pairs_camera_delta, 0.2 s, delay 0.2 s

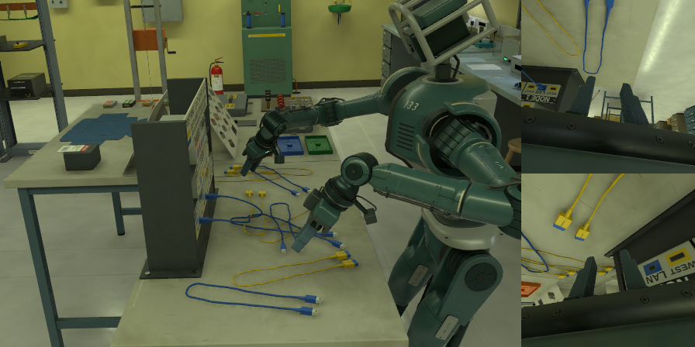R -39 -11 1770, -40 68 61, -61 30 -74, 35. L 84 142 1149, -53 72 44, -26 36 -90, 37. Base. Camera 1615, -3 -93 -37

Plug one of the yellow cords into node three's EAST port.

R: position x=+10 y=+29 z=+68 rotation rx=-2.0 ry=+12.9 rz=+1.6 | L: position x=+0 y=+0 z=+0 | base forward=+0 left=+0 turn_left=+0.0
